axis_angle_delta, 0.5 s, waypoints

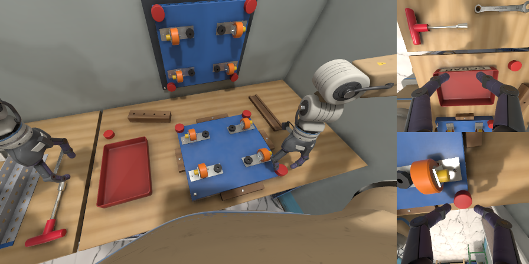R 205 -365 68, -25 2 -97, -17 -99 2, 44, tips 0 -31 146, 0 30 147. L 350 318 144, 0 0 -100, 100 1 0, 52, tips 0 34 146, 0 -34 147. Base. Camera 91 -18 551, 56 -14 -81, -25 -97 0

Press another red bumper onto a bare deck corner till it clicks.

right position: 0.0 0.1 -1.2; rotation: -0.45 0.89 0.00 0.7; gripper: 5.0; thumb: 0.0 -0.2 0.0; index: 0.0 0.3 0.0
left position: 0.0 0.0 0.0; rotation: 0.62 0.78 0.06 0.1; gripper: 5.2; thumb: 0.0 0.0 0.0; index: 0.0 0.0 0.0
